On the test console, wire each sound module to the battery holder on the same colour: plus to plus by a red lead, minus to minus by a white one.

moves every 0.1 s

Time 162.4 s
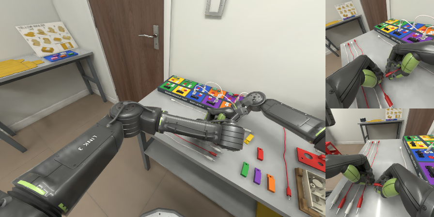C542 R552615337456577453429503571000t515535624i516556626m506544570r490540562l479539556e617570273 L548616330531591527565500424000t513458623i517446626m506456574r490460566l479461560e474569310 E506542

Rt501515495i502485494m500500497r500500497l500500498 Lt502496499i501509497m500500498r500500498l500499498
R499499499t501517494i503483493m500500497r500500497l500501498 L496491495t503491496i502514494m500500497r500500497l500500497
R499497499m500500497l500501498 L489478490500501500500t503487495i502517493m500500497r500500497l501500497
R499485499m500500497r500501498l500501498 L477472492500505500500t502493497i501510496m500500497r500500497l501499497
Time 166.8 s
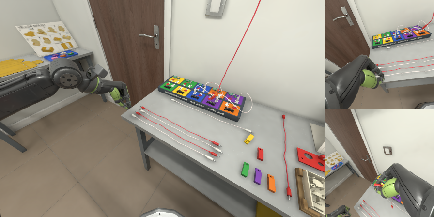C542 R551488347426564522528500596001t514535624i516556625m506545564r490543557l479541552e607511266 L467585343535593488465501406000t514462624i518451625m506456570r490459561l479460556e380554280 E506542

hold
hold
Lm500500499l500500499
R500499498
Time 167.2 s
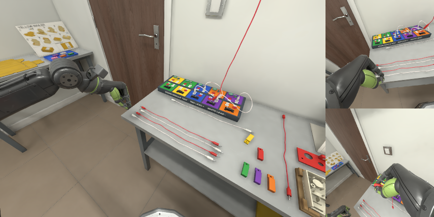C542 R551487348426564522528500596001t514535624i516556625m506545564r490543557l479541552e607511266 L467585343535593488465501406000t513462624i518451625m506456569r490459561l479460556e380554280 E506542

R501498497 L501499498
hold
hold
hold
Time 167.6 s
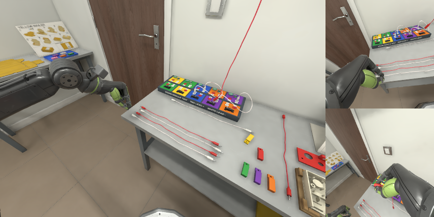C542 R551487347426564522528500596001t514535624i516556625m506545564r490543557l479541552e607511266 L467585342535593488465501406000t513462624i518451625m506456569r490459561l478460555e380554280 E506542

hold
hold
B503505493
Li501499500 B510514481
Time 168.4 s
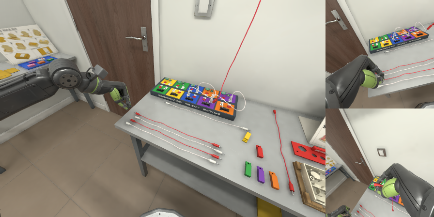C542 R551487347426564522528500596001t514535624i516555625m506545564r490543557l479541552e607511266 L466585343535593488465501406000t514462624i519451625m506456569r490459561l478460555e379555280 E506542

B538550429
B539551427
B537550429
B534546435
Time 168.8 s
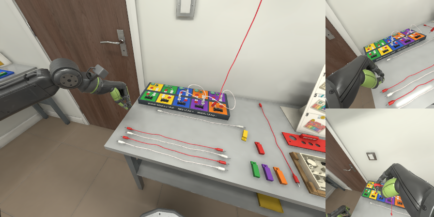C542 R551487347427564522528500596001t514535624i516556625m506545564r490543557l479541552e608511265 L467585342535593487465501406000t514462624i519451625m506456569r490459561l478460555e380554280 E506542

L501499498 B529540444
B523532455
B516522469
B508511484
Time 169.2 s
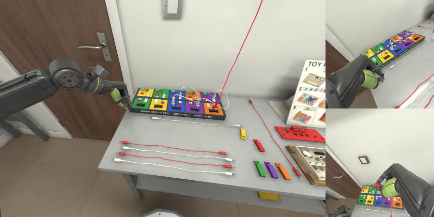C542 R552487347427564521528500596001t514535624i516555625m506545564r490543557l479541552e609511264 L467585342535593487465500406000t514462624i519451625m506456569r490459561l478460555e381554279 E506542

hold
hold
hold
hold
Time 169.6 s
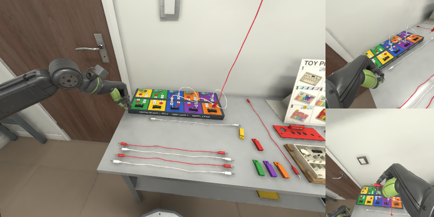C542 R551487347426564522528500596001t514535624i516555625m506545564r490543557l479541552e607511266 L467585342535593488465501406000t514462624i519451625m506456569r490459561l478460555e379554280 E506542

hold
hold
hold
hold
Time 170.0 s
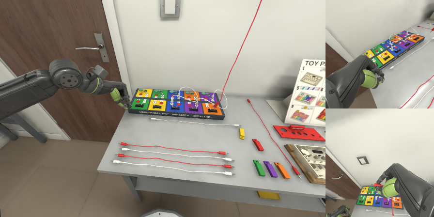C542 R551487347426564521528500596001t514535624i516555625m506545564r490543557l479541552e607511266 L467585342535593487465501406000t514462624i519451625m506456569r490459561l478460555e380555279 E506542

hold
R476508492500500499500
R452517486
R440522482500500498500
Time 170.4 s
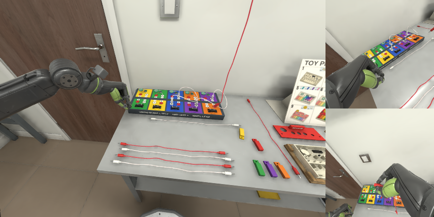C542 R541491344427565521528500596001t514535624i516556625m506545564r490543557l479541552e607511266 L467585342535593488465501406000t514462624i519451625m506456569r490459561l478460555e380555280 E506542

R441521481499500498500e490490501 L499499499
R441521481499500498500e485487503
R442520481500500498500t502510497i501491497e481487506
R443521482500499498500t502509498i501492498e477486507
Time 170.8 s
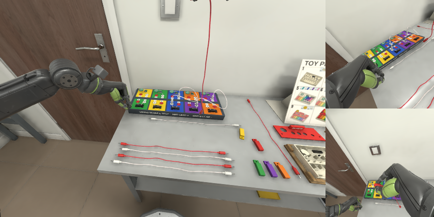C542 R516501337429567521528500596001t514535624i516556625m506545564r490543557l479541552e601507268 L467585342535593488465501406000t514462624i519451625m506456569r490459561l478460555e380555280 E506542

R445522482499499498500
R454526484499500497500
R467531487499500495500
R487536492498500493500
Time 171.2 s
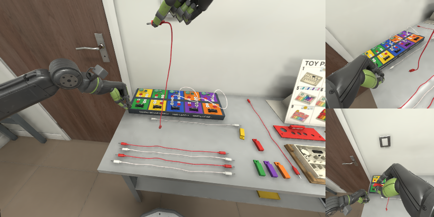C542 R497513331433571520528500596000t514535625i516556626m506545564r490543557l479541552e592502271 L467585342535593488465501406000t514462624i519451625m506456569r490459561l478460555e380555280 E506542

R503541496497499491500e501503503
R513542498497498490500
R518541498498496490500
R525539498498491490500 L500499499
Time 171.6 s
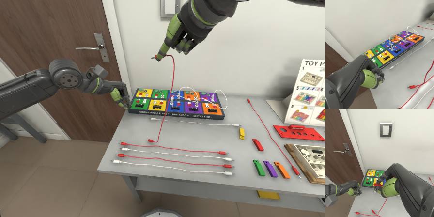C542 R500531329443581515525500597000t514535625i516556626m506545564r490543557l479541552e594505273 L467585342535593488465501406000t514462624i519451625m506456569r490459561l478460555e380554280 E506542

R532536497499487490500i502491497 L500499500500499500500
R537535496499485490500e532525494
R538534497499484490500e531525491 L501498499
R538533502501482488500
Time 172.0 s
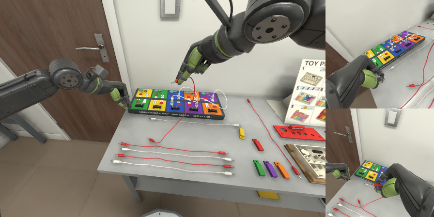C542 R515547328453588503504499600000t514535625i517556626m506545564r490543557l479541552e607516270 L467585342535593488466501406000t514462624i519451625m506456569r490459561l478460555e380555279 E506542

R538533509503480487500
R536531519507478485500t502509497i501491496
R533528528510476484500t502511497i501489496m500500499r500500499
R529525535513476484500t502512496i501488495
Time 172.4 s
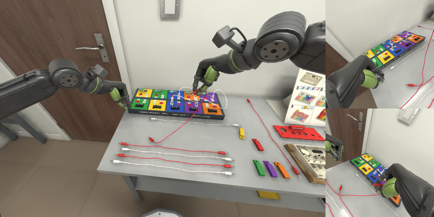C542 R531561336473596500472492596000t514535625i517556626m506545564r490543557l479541552e615528270 L466585342535593488466501406000t514462624i519451625m506456569r490459561l478460555e380554279 E506542

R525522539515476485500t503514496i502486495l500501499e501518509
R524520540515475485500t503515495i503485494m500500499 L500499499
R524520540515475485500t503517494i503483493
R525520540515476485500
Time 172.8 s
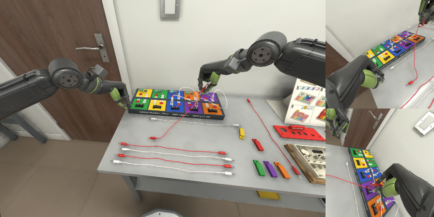C542 R542571354491599514437484576000t514535624i517555626m506545563r490543556l478542551e615536275 L466585342535593488466501406000t514462624i519451625m506456569r490459561l478460555e380554279 E506542

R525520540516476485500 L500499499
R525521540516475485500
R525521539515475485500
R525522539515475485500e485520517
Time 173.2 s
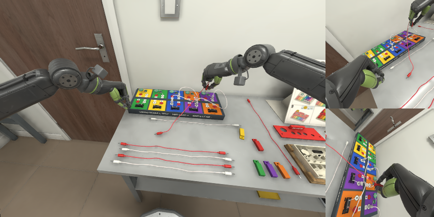C542 R553580372503594535412486545000t514536624i516555625m506545563r490543556l478542551e611546282 L466585342535593488466501406000t514462624i519451625m506456569r490459561l478460555e380554279 E506542

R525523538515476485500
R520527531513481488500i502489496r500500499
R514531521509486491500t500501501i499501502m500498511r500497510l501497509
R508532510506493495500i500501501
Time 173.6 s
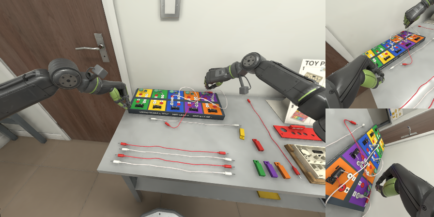C542 R561591387506585552402497517000t514540623i517551625m506544566r490541558l479541553e603555288 L466585342535593488466501406000t514462624i519451625m506456569r490459561l478460555e380554279 E506542

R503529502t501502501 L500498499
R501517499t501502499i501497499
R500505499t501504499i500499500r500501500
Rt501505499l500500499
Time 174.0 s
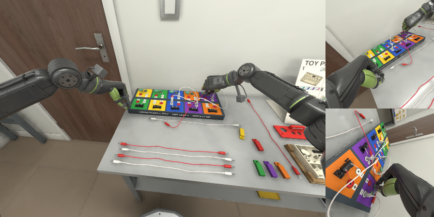C542 R562599388506584554401498515000t514538625i517549625m506543574r490540566l479539560e603560288 L466585342535593488466501406000t514462624i519451625m506456569r490459561l478460555e380554279 E506542

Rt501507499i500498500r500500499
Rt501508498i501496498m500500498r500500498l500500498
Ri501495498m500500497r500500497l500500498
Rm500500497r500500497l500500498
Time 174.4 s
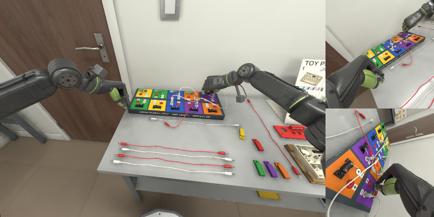C542 R562600388506584554401498515000t514541625i517551625m506543572r490540564l479539558e603560289 L466585342535593488466501406000t514462624i519451625m506456569r490459561l478460555e380554279 E506542

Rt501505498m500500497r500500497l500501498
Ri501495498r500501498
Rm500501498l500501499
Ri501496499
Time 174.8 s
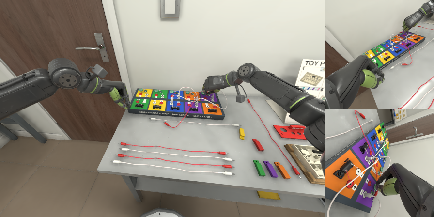C542 R562600388506584554401498515000t514541624i517552625m506544569r490541561l478540556e603560289 L466585342535593488466501406000t514462624i519451625m506456569r490459561l478460555e380554279 E506542

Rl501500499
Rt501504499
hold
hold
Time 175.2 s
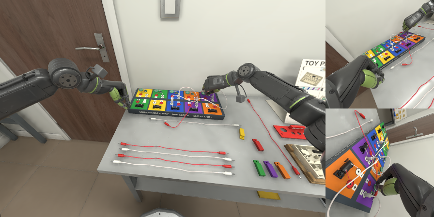C542 R562600388506584554401498515000t515541624i518552626m506544568r490541561l479540555e603560289 L466585342535593488466501406000t514462624i519451625m506456569r490459561l478460555e380554279 E506542

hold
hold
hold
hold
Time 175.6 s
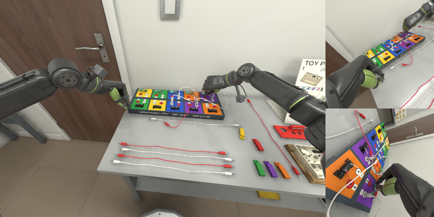C542 R562600388506584554401498515000t515541624i518552626m506544568r490541561l479540555e603560289 L466585342535593488466501406000t514462624i519451625m506456569r490459561l478460555e380554279 E506542

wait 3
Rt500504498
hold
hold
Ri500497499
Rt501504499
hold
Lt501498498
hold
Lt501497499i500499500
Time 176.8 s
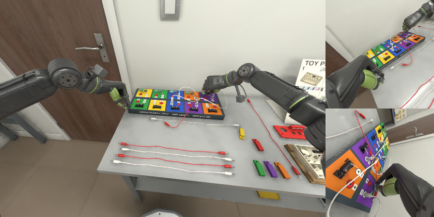C542 R562600388506584554401498515000t514540624i517551626m506544568r490541561l479540555e603560289 L466585342535593488466501406000t514462623i519452625m506456569r490459561l478460555e380554279 E506542

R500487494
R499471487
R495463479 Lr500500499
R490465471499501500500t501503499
